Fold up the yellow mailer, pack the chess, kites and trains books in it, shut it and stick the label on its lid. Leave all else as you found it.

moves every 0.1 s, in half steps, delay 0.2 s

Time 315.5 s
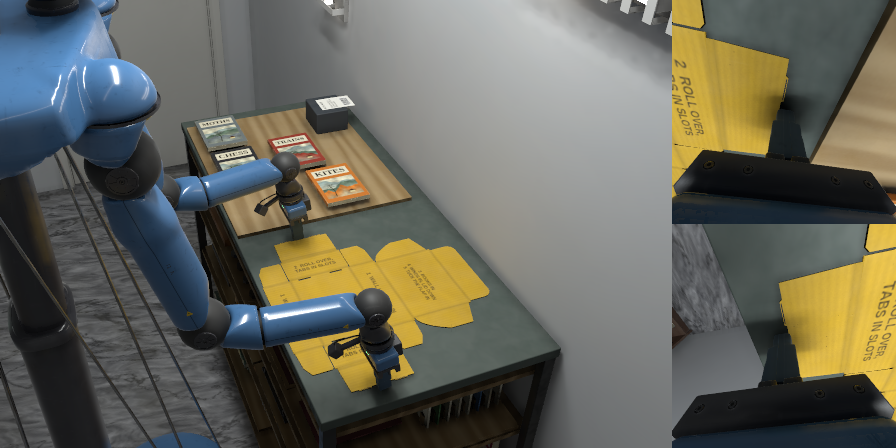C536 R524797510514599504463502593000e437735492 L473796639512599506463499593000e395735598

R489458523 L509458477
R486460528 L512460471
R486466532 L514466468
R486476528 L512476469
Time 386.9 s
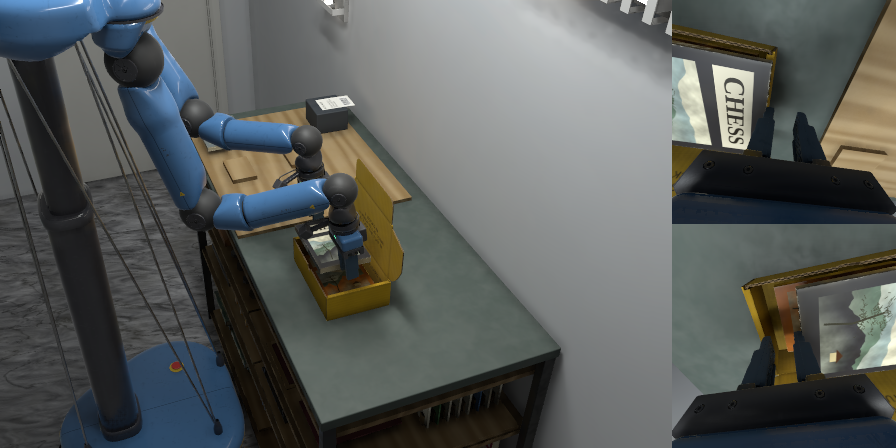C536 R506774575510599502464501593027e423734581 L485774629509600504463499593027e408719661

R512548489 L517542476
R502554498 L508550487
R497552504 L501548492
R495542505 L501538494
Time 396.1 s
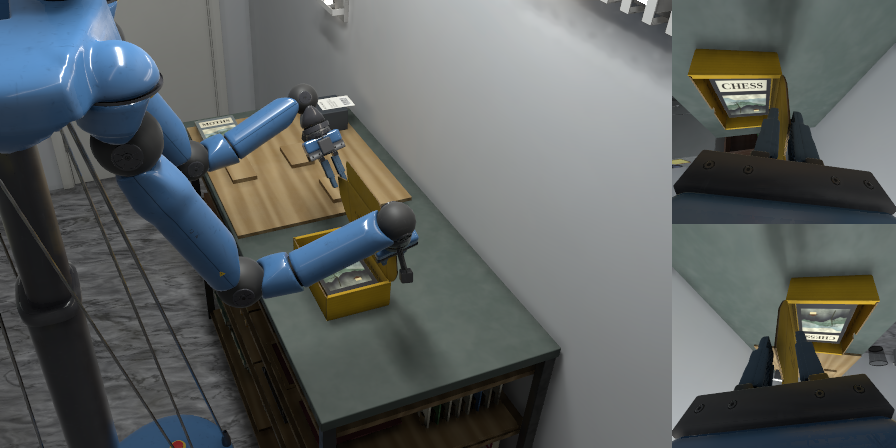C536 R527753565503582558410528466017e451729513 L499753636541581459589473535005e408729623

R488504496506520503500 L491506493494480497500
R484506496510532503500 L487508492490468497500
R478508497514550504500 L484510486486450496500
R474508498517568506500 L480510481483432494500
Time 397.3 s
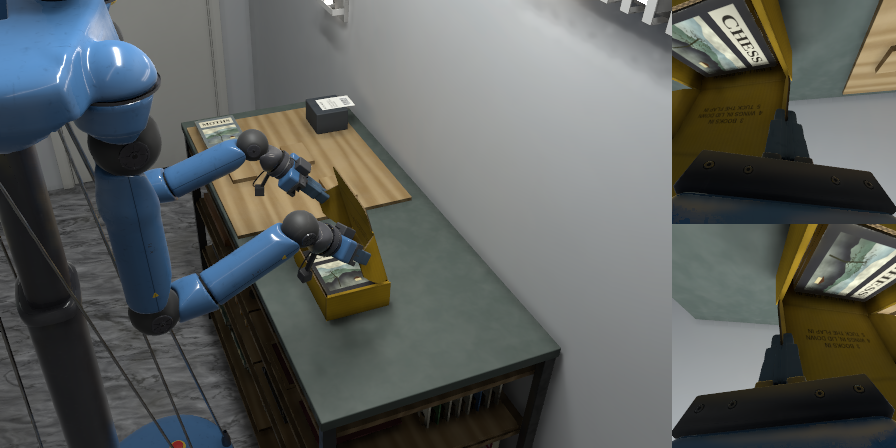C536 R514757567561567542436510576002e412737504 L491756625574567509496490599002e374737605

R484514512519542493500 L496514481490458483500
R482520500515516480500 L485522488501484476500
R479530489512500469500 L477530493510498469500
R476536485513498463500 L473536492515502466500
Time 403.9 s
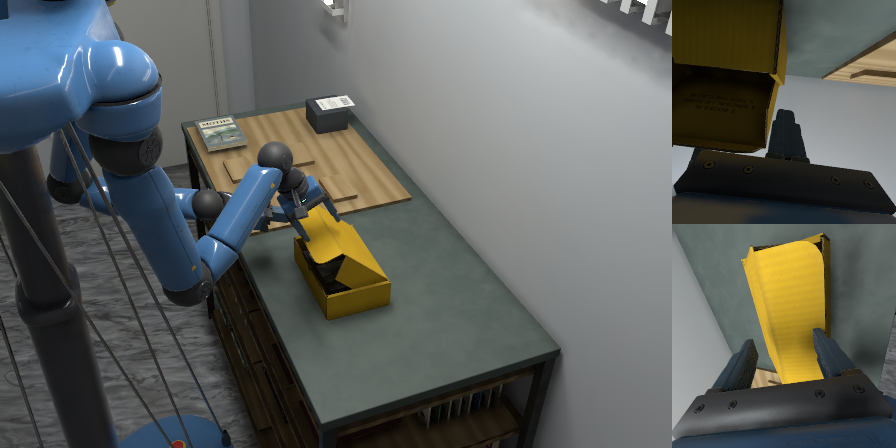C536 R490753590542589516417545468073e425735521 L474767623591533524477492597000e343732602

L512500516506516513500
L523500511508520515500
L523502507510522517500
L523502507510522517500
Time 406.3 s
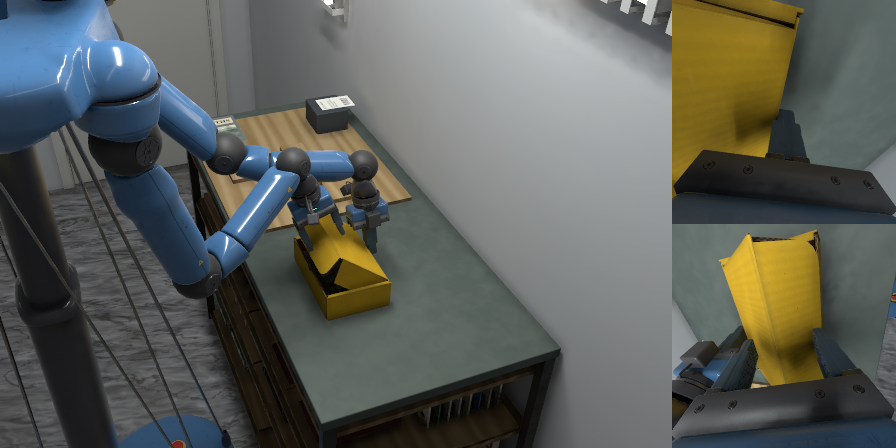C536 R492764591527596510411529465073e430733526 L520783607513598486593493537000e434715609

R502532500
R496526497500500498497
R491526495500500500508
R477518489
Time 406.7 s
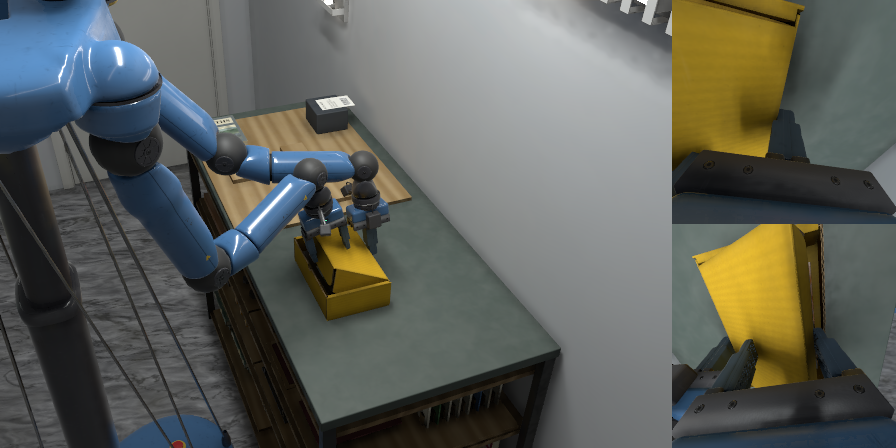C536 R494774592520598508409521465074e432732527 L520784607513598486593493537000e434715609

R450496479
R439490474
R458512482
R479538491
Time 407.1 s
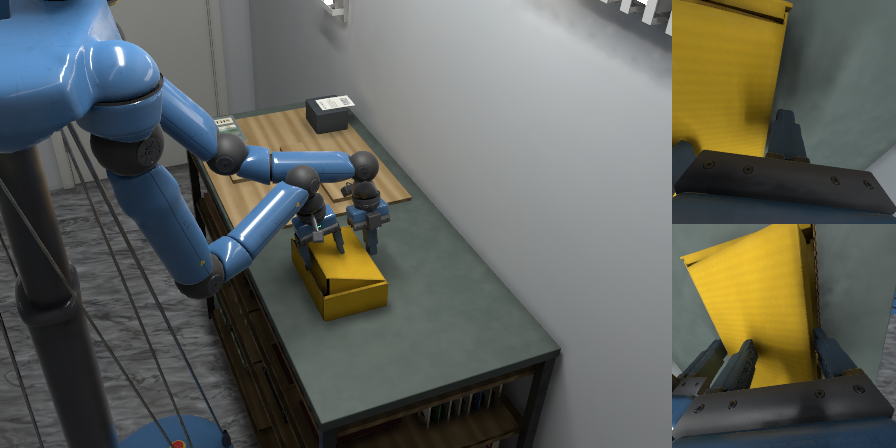C536 R489775590520598508409522465074e429734524 L521784607512598486593494537000e434715609

R490548497
R496542497
R498524498
hold
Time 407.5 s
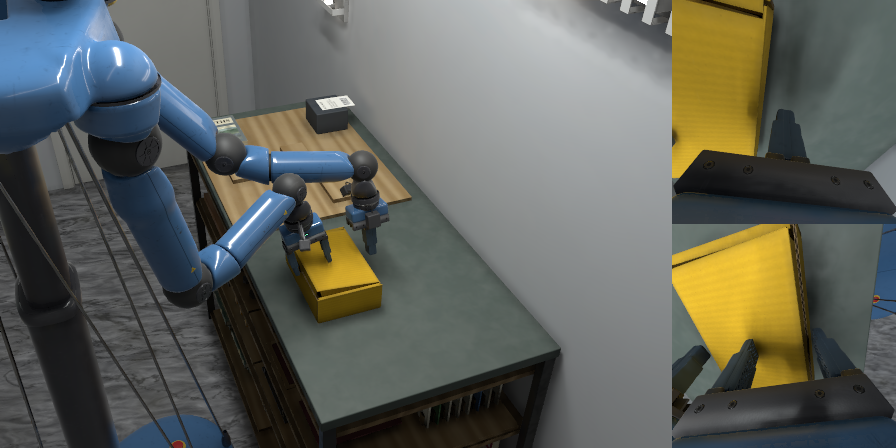C536 R484781588520598508409522465072e425735520 L520784607512598486593494537000e434715609

hold
R498468500 L490456513
R500430500497500504460 L484418532502498500534
R509412507502504502460 L486426575510482499500
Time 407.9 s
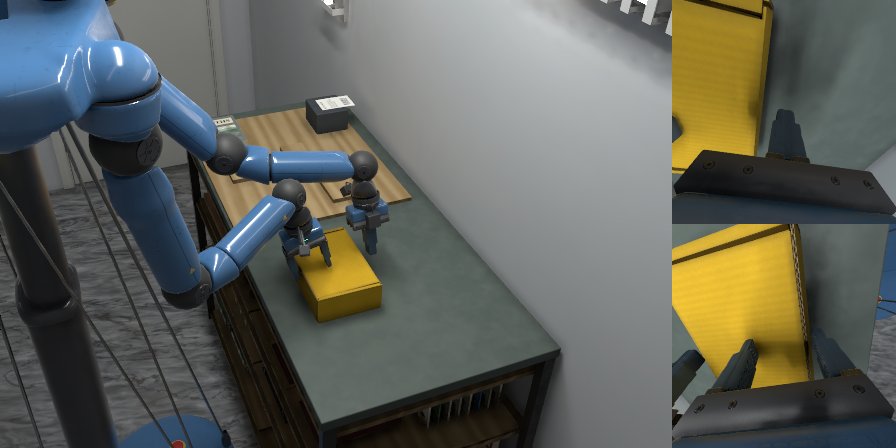C536 R484783588521597508409522465073e424735520 L520784607512598486593494537000e434715609

R521414511505510505460 L489450614518466500500
R545426524513518510500 L486462631520460503500
R570438536518526515460 L486464633522460503500
R581444539520532517460 L480464633522460501500
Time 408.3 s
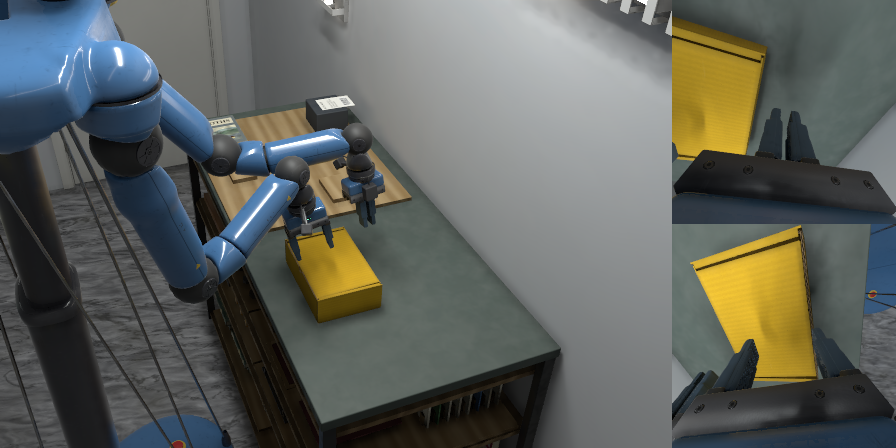C536 R486766589518598509407520468064e429734524 L517769622514599495587490549019e431718613

R581444539522532517465 L474464630524460501500
R579442539522532517500 L467466627524460501500
R577440539522532517500 L458464628524460501500
R577440541522530517500 L451464625524462499500
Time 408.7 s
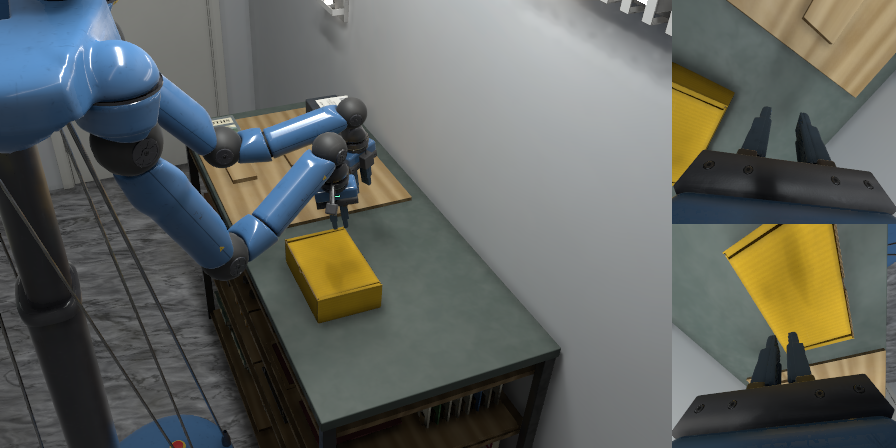C536 R505752598509597522401510496000e448725536 L513760655511598517566480573034e430716623

R579440541520530515500 L447466624524462499500
R581440539520532515500 L443468621524462499500
R581442539522532517500 L439468619526462500500
R581442541522532517500 L434470614526464502500
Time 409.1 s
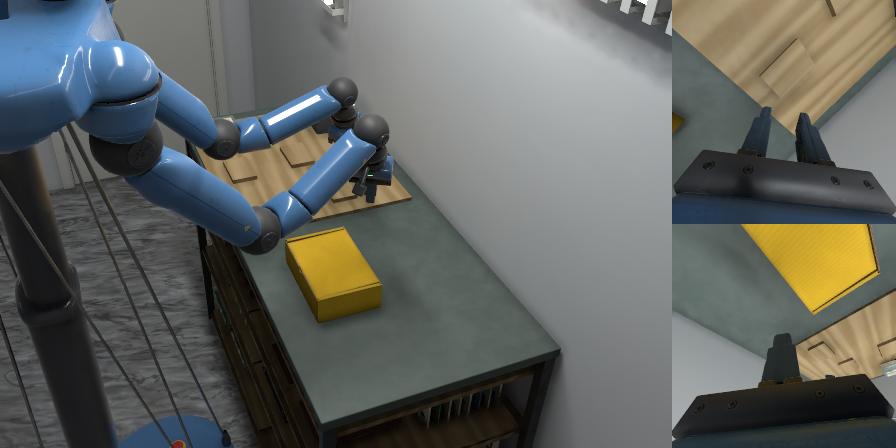C536 R523738607504593536402496520000e464712542 L502753683503593537542465584034e428715630

R576444537520530515500 L428472611526464502500
R546464520513518508500 L421472608526464500500
L415474606528466500500
L410476601528466500500
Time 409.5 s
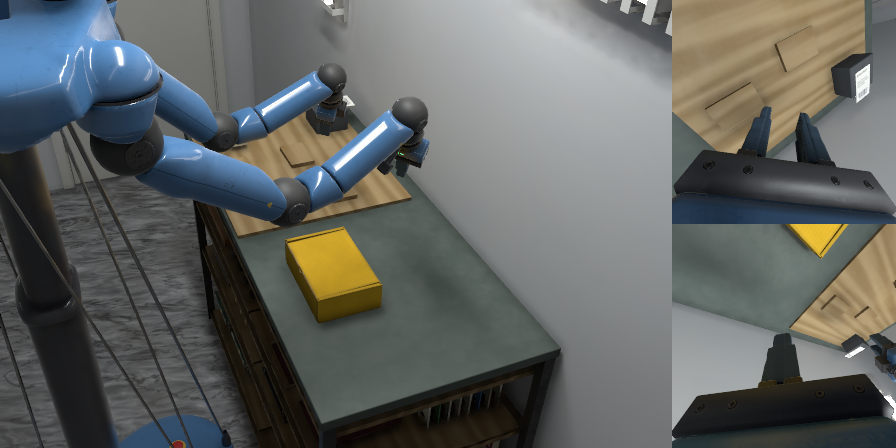C536 R540726615502587549411480540000e475700545 L487746709490584553518449584034e425714637

L406478596528466500500
L403480594530466502500
R500500502 L399480589532468502500
L396482583532470502500
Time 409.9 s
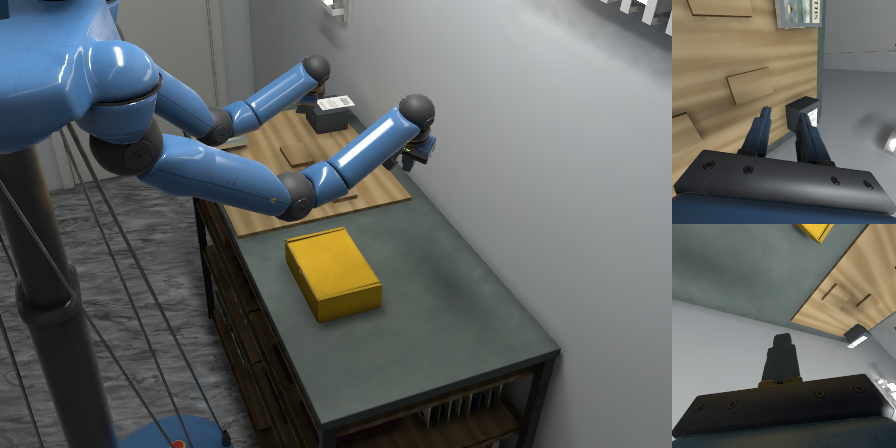C536 R540726615503587550411479540000e475700544 L469742729477573564499434575034e422715642

L391484578532470502500
L387486573532470502500
L384486567534470503500
L381488561534472505500
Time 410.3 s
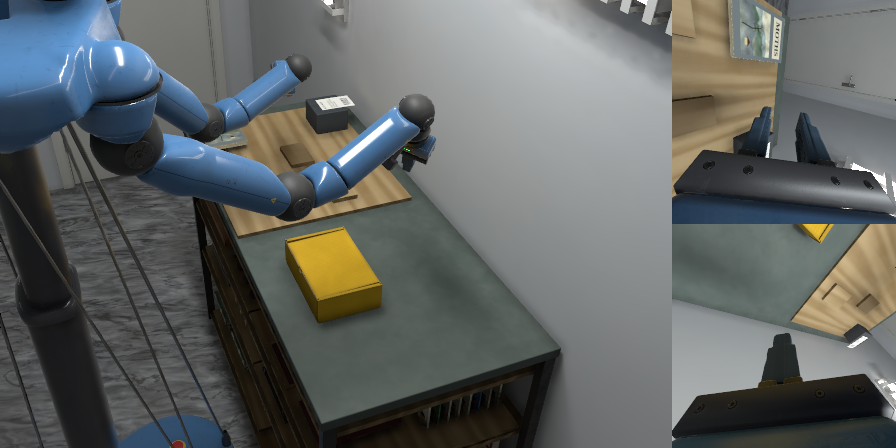C536 R540726615503587550411479540000e475700545 L446738748460557572484418555034e415715648

L378488554533474507500
L376490550535476507500
L383490541533478509500
L428494523520486505500
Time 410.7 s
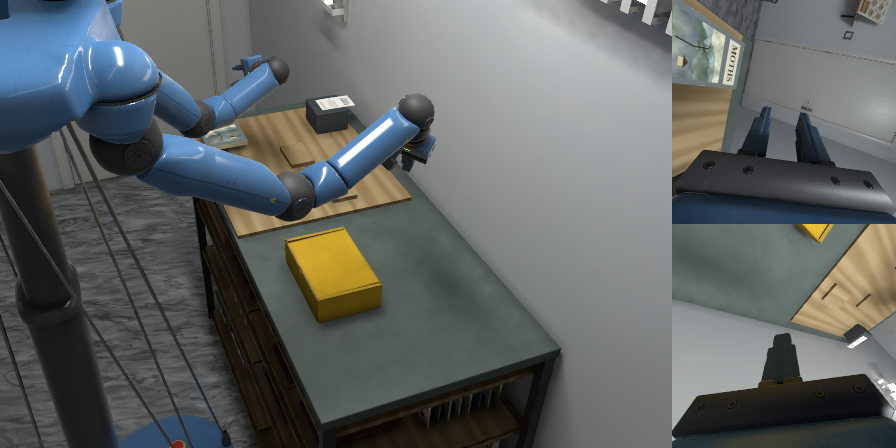C536 R540726615503587550411480540000e475700545 L420735762442537573477407528034e408715654

L477498507
hold
hold
hold
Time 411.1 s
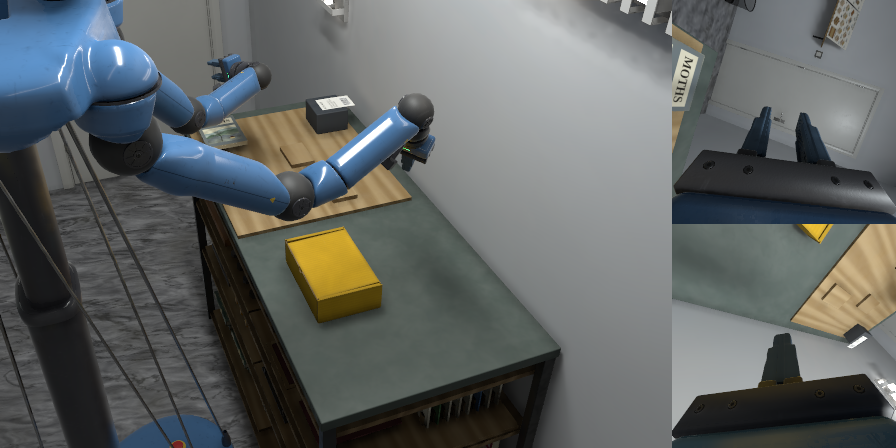C536 R540726616503587550411480540000e475700545 L403734768434523571478403511034e403715657

hold
hold
hold
hold
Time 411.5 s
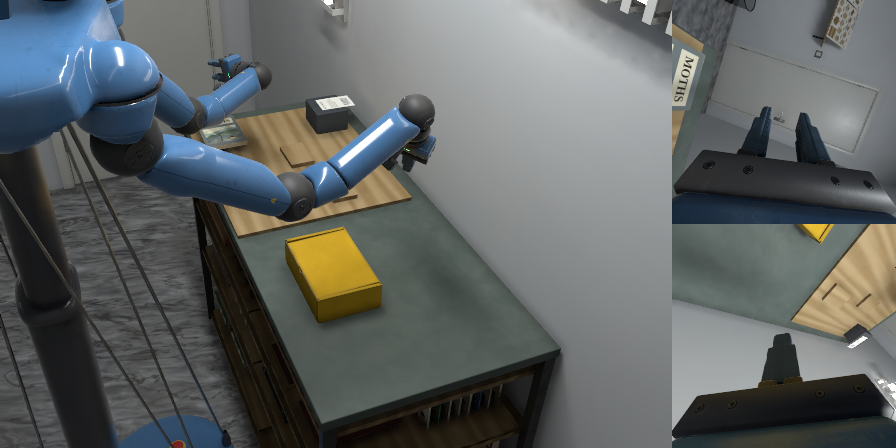C536 R540726615503587550411480540000e475700545 L404734768434523571478403511034e404715657

L500498498
hold
hold
B500502499
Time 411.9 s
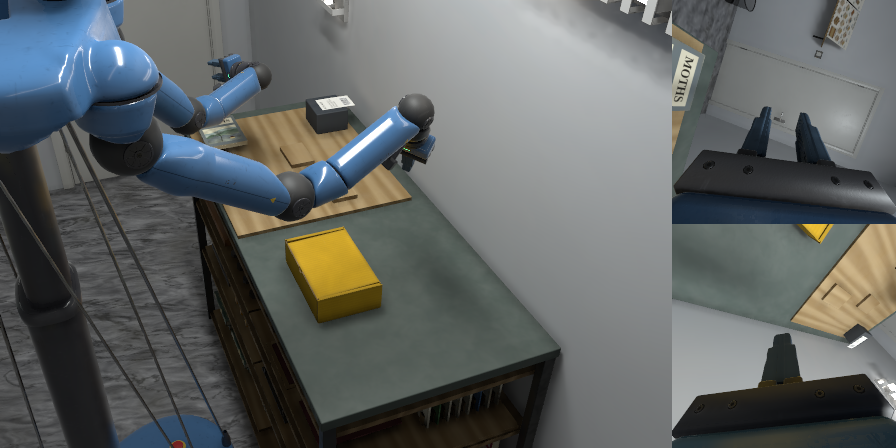C536 R540726615503587550411480540000e475700545 L404734768434523571478403511034e403715657

B498505495
B496509489
B494514484
B492519479
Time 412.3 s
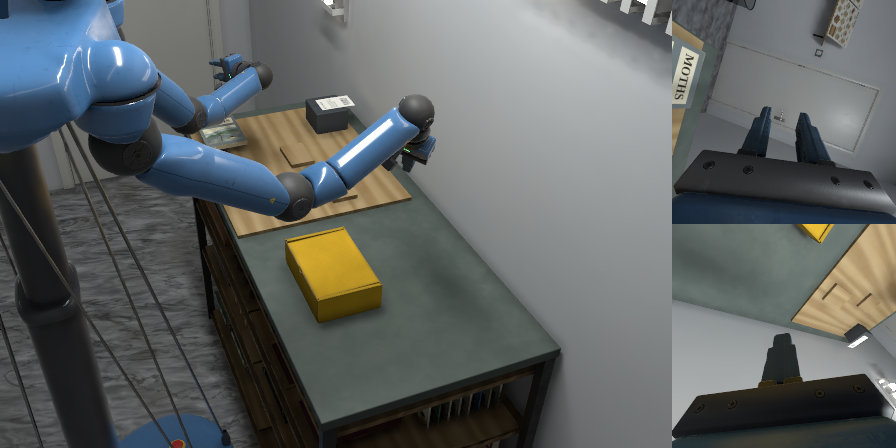C536 R540726615503587550411479541000e474700545 L405734769434523572478403511034e404715657

B491524473
B489528468
B488531464
B487534461
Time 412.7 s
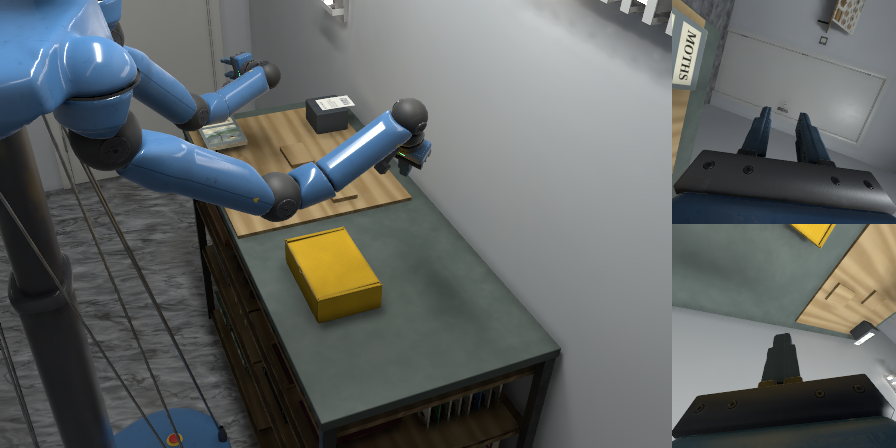C536 R538726610507587550414479547000e468700545 L415734773440523576479403513034e405715662

B486538457
B484541453
B484542451
B484544449
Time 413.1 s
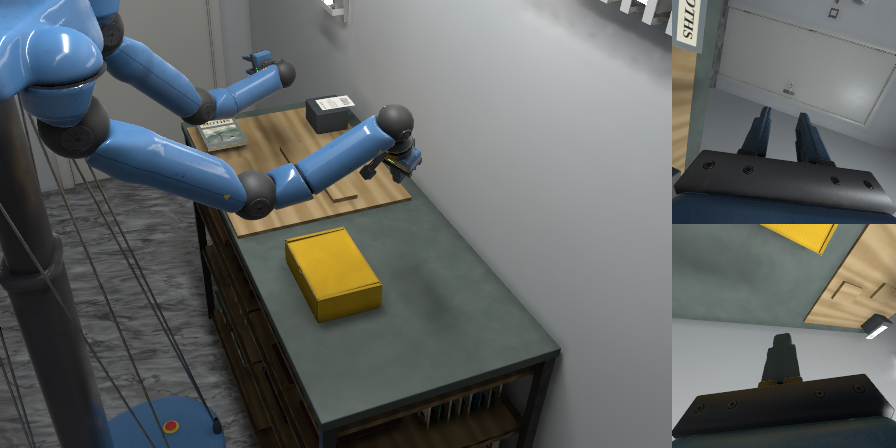C536 R532726600514587548422479559000e453700546 L434734780452523584481403516034e409715672

B483546448
B483546447
B483546446
L502500500502500500500 B483546447
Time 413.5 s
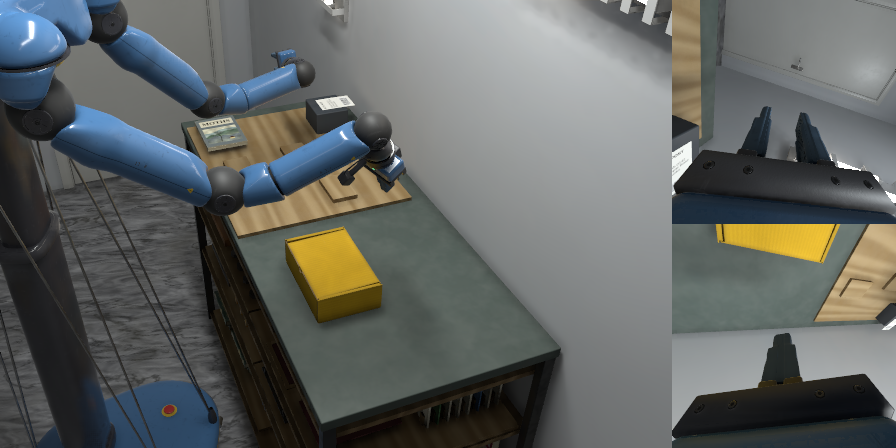C536 R526726592521587546431480570000e441700549 L454734784464523590483403518034e413715679

B483546448
L500500500 B484544450
B484542452
R500500500 B485539455
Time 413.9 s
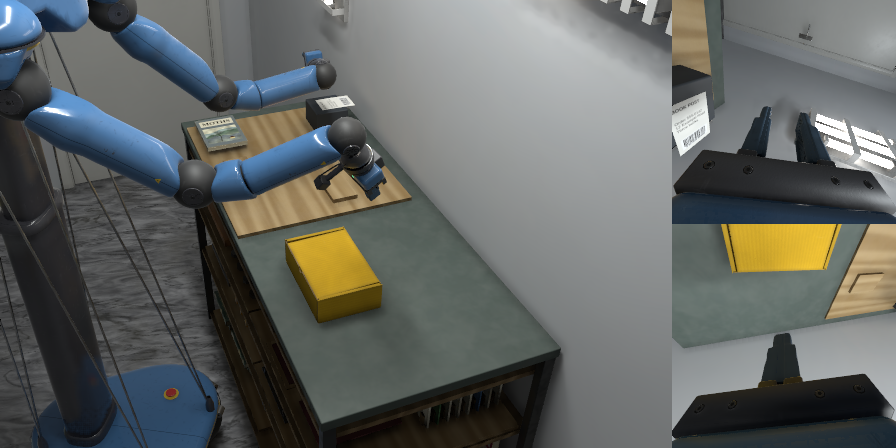C536 R516726583529587541445480581000e424700557 L481734784481523596487403520034e422715690

B486536457
B487533461
B488530466
B490526471
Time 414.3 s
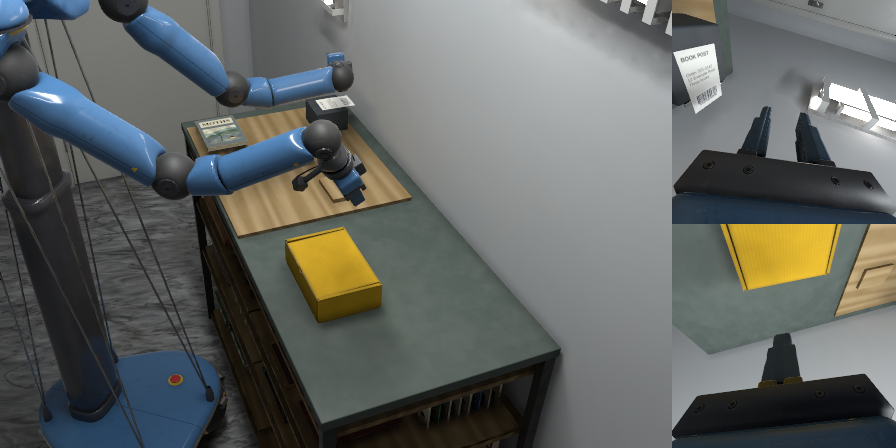C536 R509726578533587537455480587000e415700562 L498734782492523597489403522034e427715694

B492521475
B493517480
B495512486
B497507491
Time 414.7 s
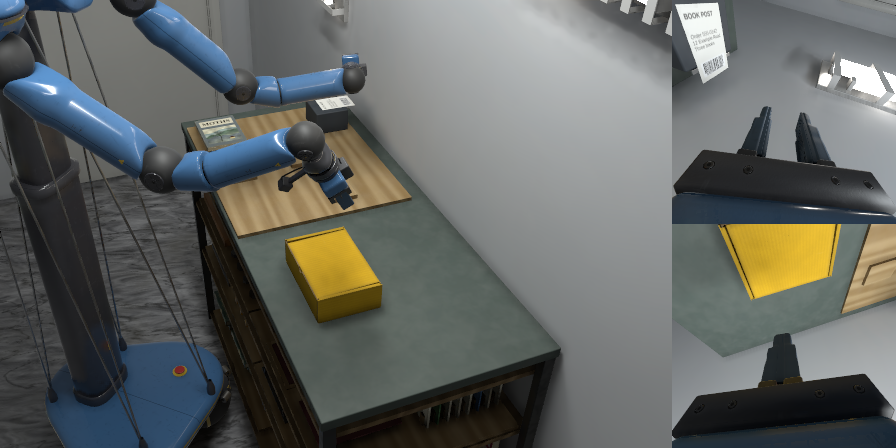C536 R503726575536587534463480591000e408700568 L510734779501523597491403523034e433715698

hold
hold
hold
hold
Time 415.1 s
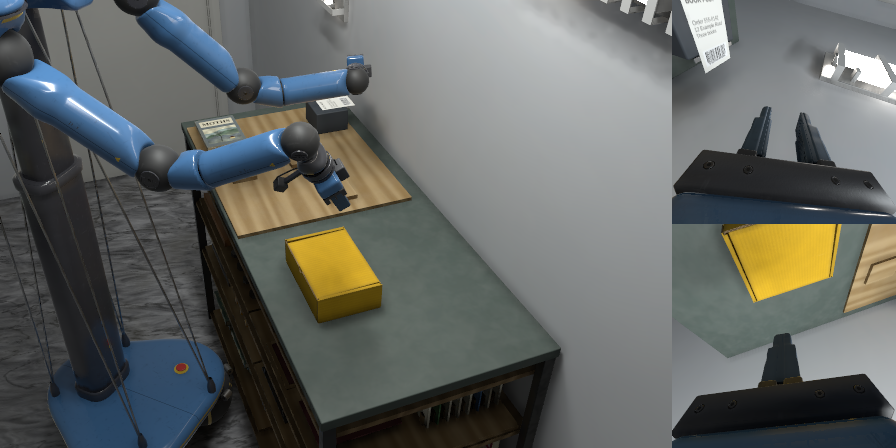C536 R502726574537587534465480591000e406700569 L513734778503523597492403523034e434715699

hold
hold
hold
R500506500e500506500 L500506500e500506500
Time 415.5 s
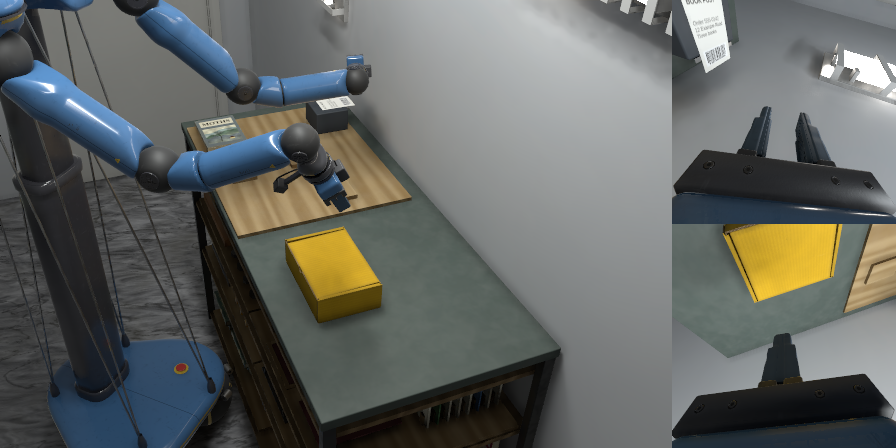C536 R502726574537587534465480591000e406700569 L513734778503523597492403523034e434715699

R498518498e500518500 L500516498e500518500
R498530498e500530500 L500528498e500530500
R500538500e500538500 L500538500e500538500
R500548500e498544500 L500548500e500542500
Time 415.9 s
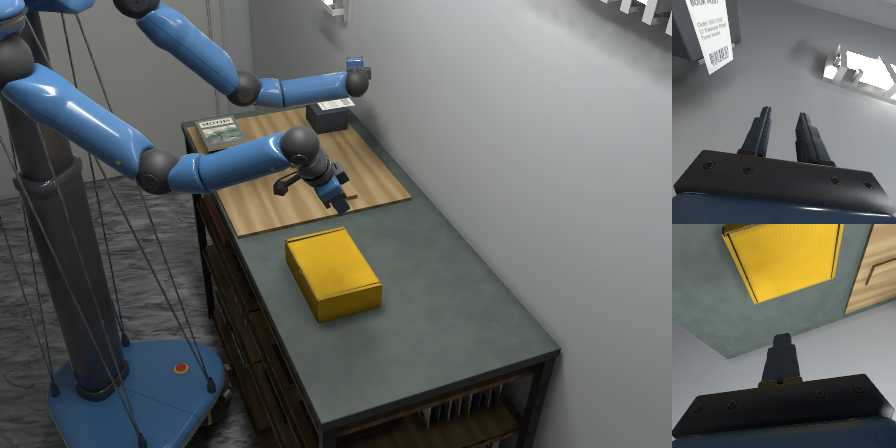C536 R502729574537587534465480591000e406702569 L513737778503523597492403523034e434717699

R500550502e498544500 L500550502e500542500
R500544500e500542500 L500544500e500540500
R500538500e500540500 L498538500e500540500
R498538500e500540500 L498538500e500540500
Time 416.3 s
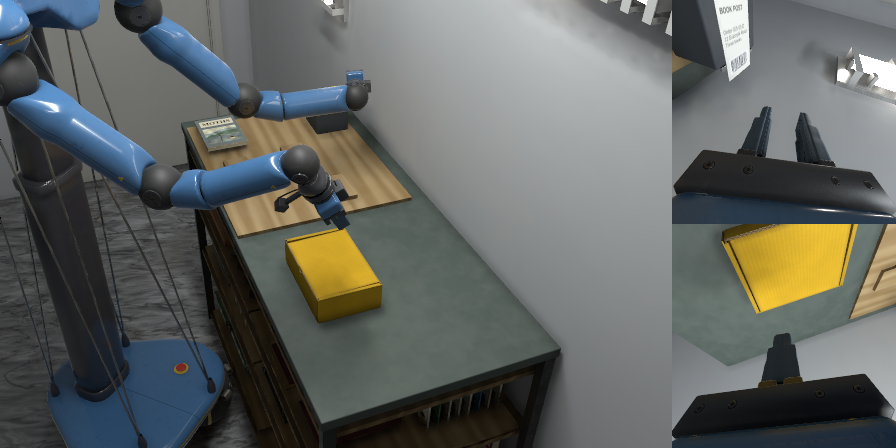C536 R502741574537587534465480591000e405714569 L513749778503523597492403523034e434728699

R498538500e500540500 L498538500e500540500
R500540500e500540500 L500538500e500540500
R500540500e500540500 L500540500e500540500
R500538500e500540500 L500540500e500540500
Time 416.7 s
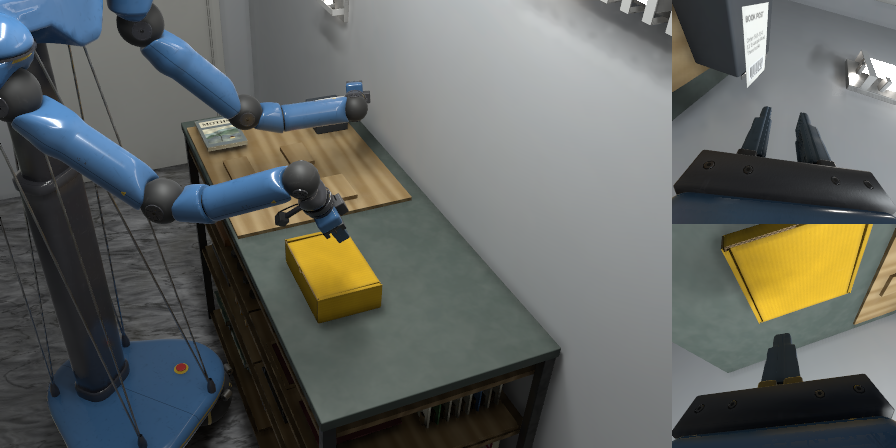C536 R502750574537587534465480591000e405723569 L513757778503523597492403523034e434737699

R500536500e500540500 L500538500e500540500
R498540500e500540500 L500540500e500540500
R498540500e500540500 L498538500e500540500
R500538500e500540500 L498538500e500540500
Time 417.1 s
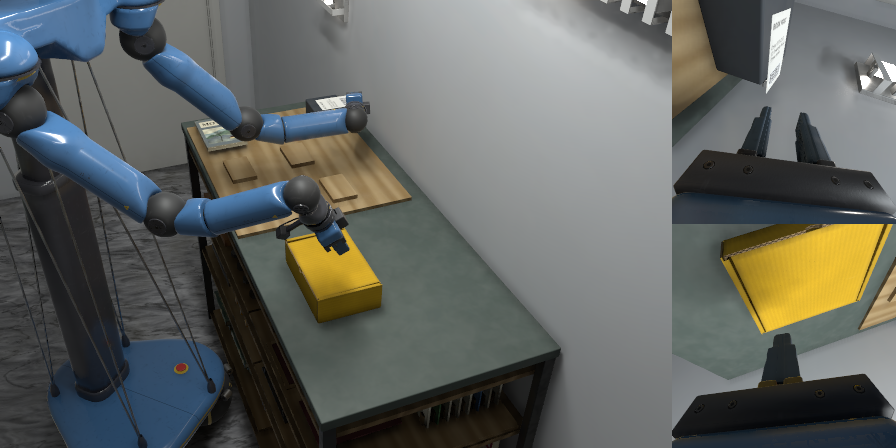C536 R502757574537587534465480591000e405729569 L513765778503523597492403523034e434744699

R500534500e502538500 L500536500e500540500
R500528500e502538500 L500528500e500542500
R500516500e502526500 L500516500e498530500
hold
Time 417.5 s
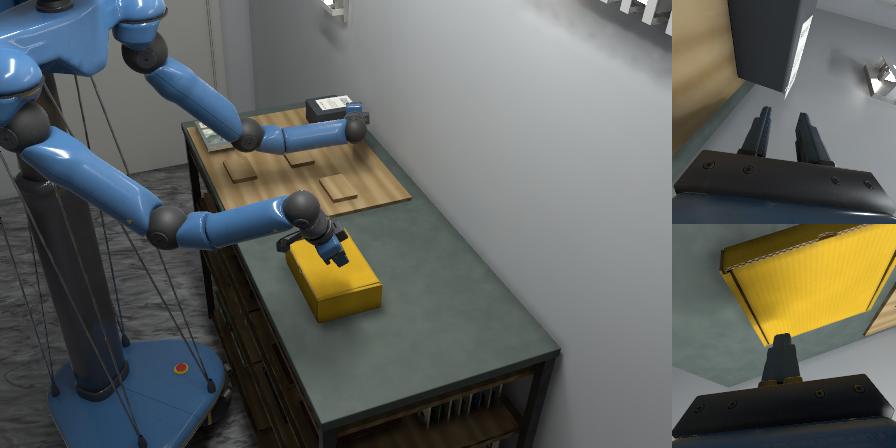C536 R502766574537587534465480591000e405738569 L513774778503523597492403523034e434753699

R498500500
hold
hold
hold
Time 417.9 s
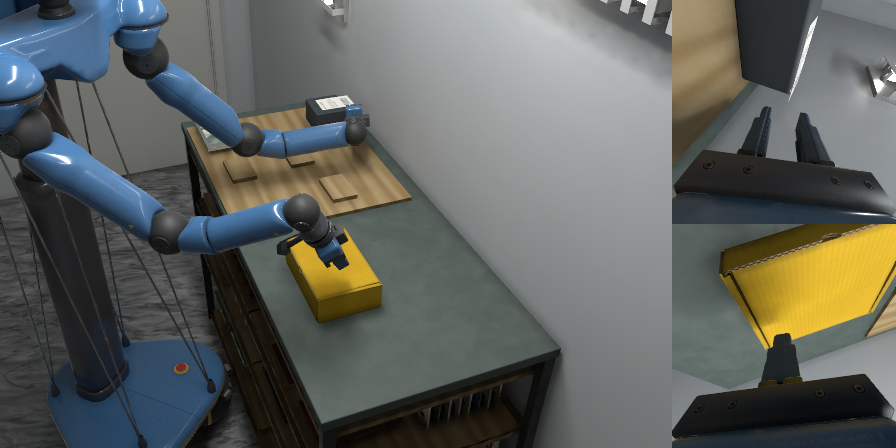C536 R502767574537587534465480591000e406741569 L513775778503523597492403523034e434756699

L498504526500498500500
L499508552
L498508560500498502500
L498508556500498502500
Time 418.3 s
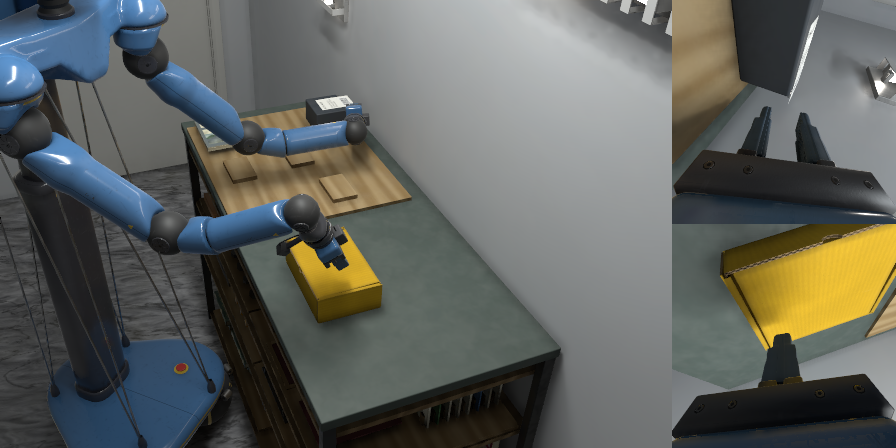C536 R502767573537587534465479591000e406741569 L513776782502522597491403522034e435756700

L499504550
L500500546
L500500542
L499500534
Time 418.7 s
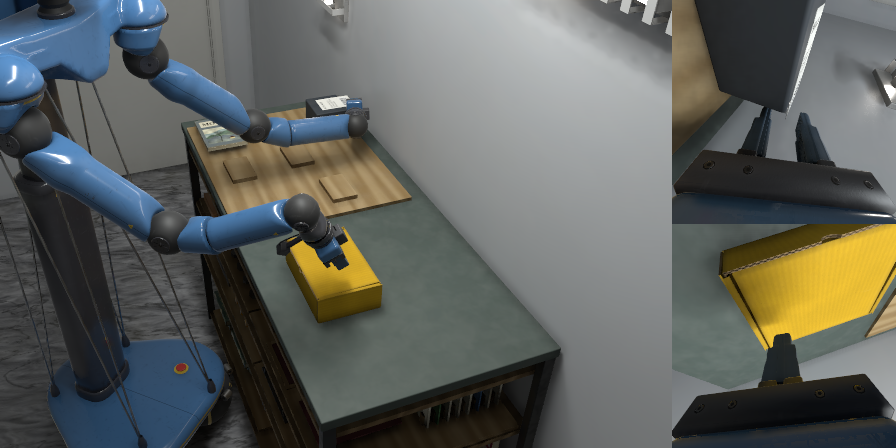C536 R502767574537587534465480591000e406741569 L513777795501522597492403522034e440748709

L499500522
hold
hold
L498498498500500500466
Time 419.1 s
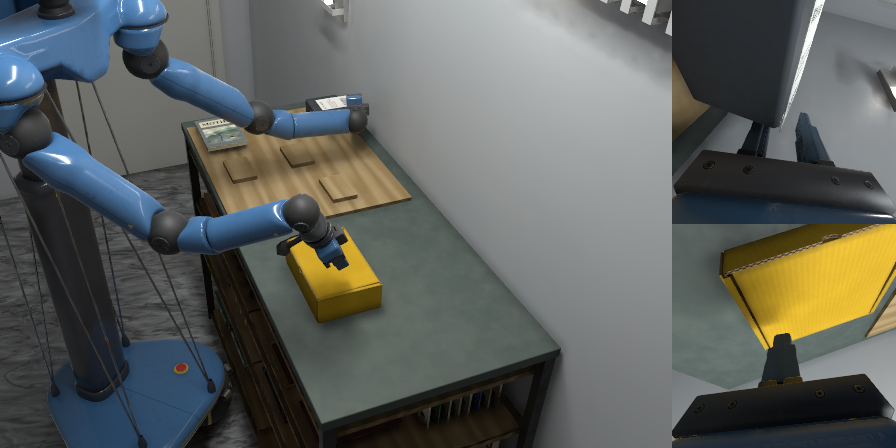C536 R502767574537587534465480591000e406741569 L513777800501522597492403522034e441745712

hold
hold
L500500500
hold
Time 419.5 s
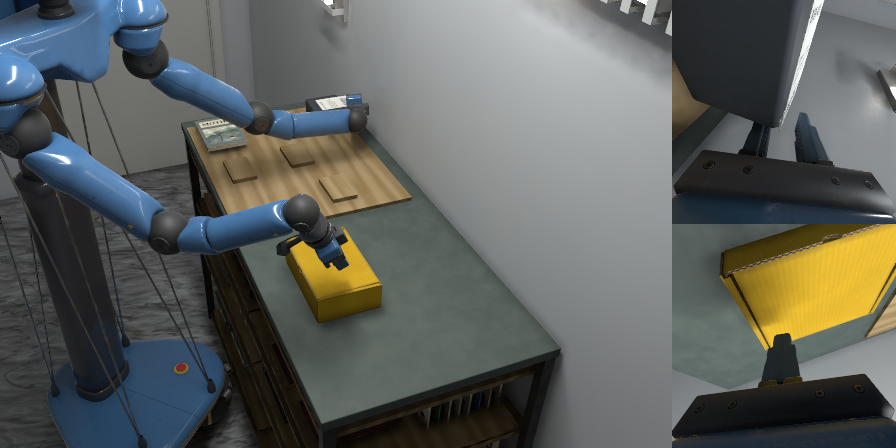C536 R502767574537587534465480591000e406741569 L513777800501522597492403522018e441746711

hold
hold
L500492500
L500484500
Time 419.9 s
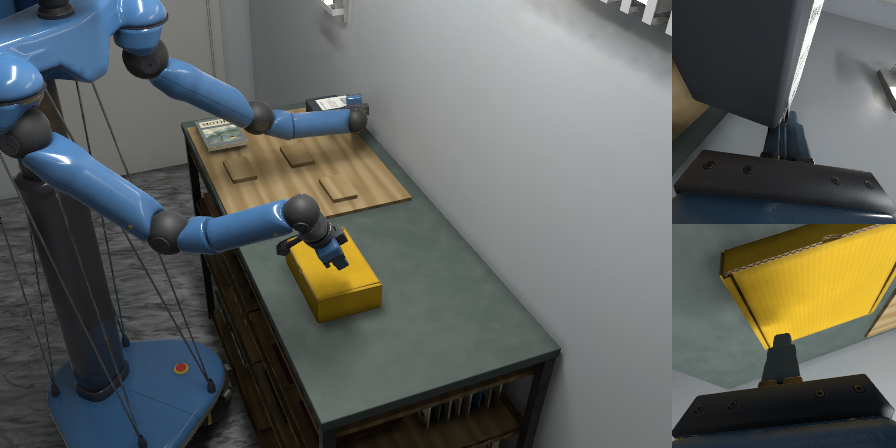C536 R502767574537587534465480591000e406741569 L513777800501522597492403522005e441745711

L500472498
L501464494
L501454490
L499450490
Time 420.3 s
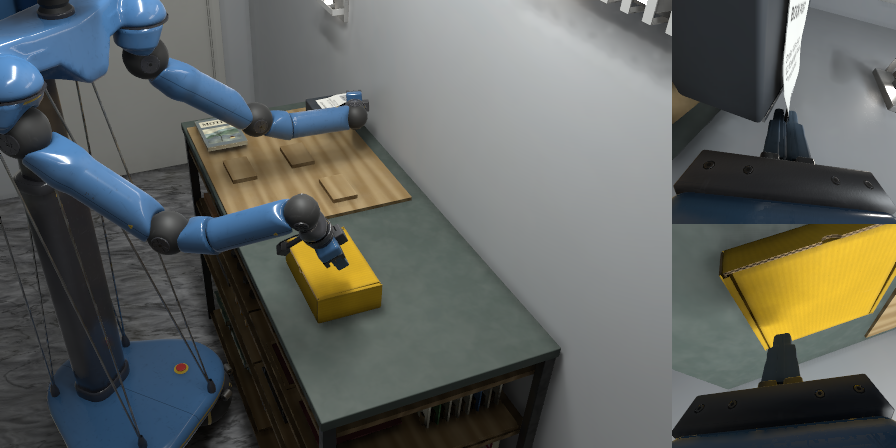C536 R502767574537587534465480591000e406741569 L513772800501523597492403523004e440747711

L499466494
L498488498
hold
hold
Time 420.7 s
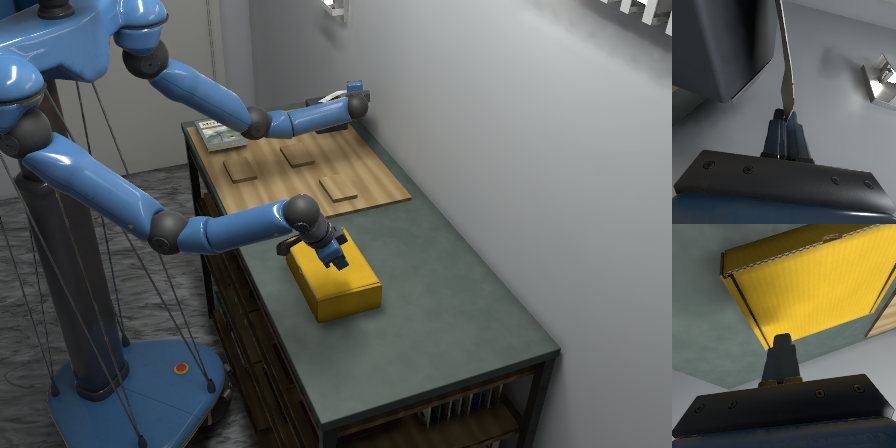C536 R502767574537587534465480591000e406741569 L513764798501523597492403523004e439749709

L500474470
L505454436496502501500
L523464406476518513500
L541482389456534524500
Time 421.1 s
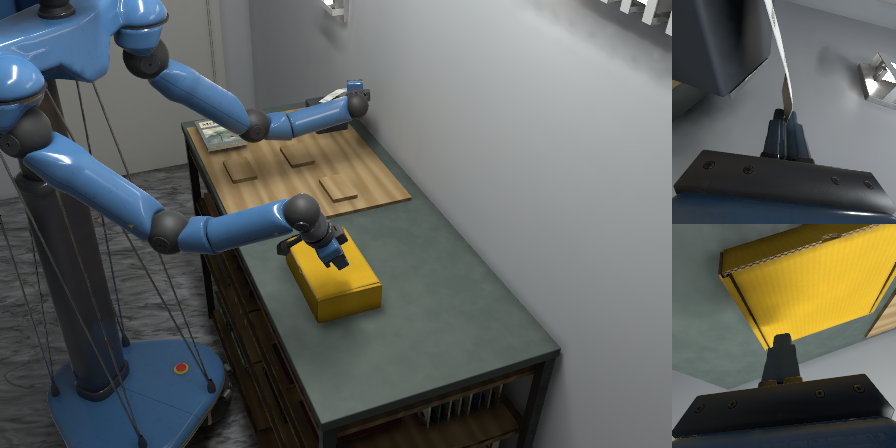C536 R502767574537587533465480591000e406741569 L514760791502524597493403524004e438751706

L549492379452544528500
L549496375454550528500
L544498373458552525500
L538498372463552521500
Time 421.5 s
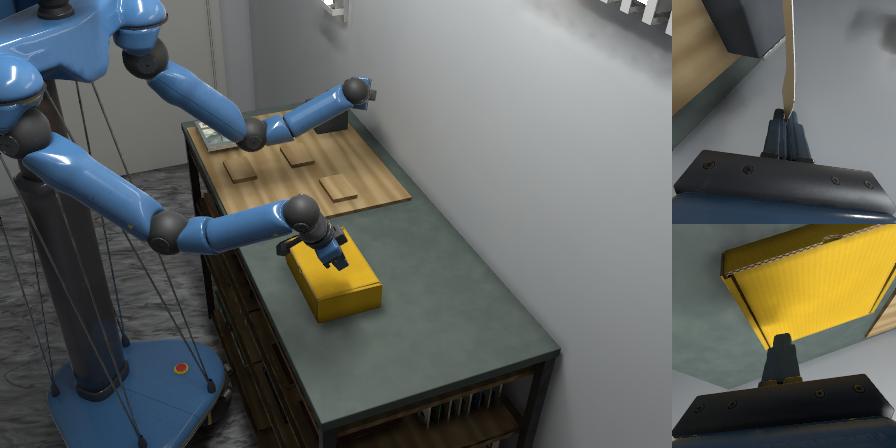C536 R502767573537587534465480591000e406741569 L522757769519552583519415549004e438753701

L532498369467552518500
L526496366470554514500
L519496363470554510500
L514498365473554508500
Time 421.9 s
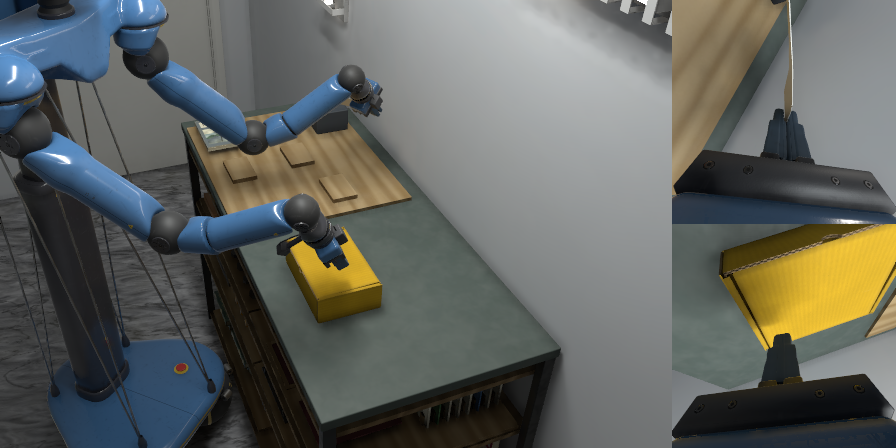C536 R502767574537587534465480591000e406741569 L530756736539577551556436553004e440753694

L508500364475556507500
L502500365477556505500
L496500364478556501500
L490500363478558497500
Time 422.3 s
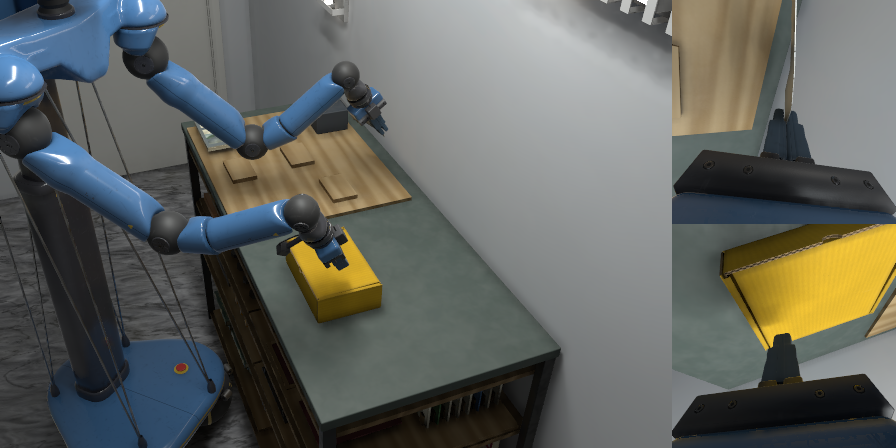C536 R502767574537587534465480591000e406741569 L532756710549585521576447538004e439753691

L484500365478558495500
L476502364479558493500
L470502367477558489500
L463502368478558487500
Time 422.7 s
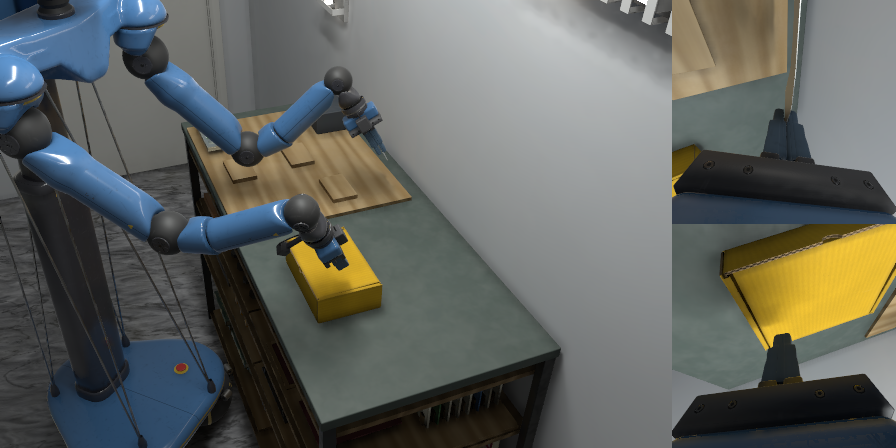C536 R502767574537587534465480591000e406741569 L529756680552584486585449510004e437756686

L455502371478556485500
L448502374476556481500
L440504379475556476500
L433504382473558474500
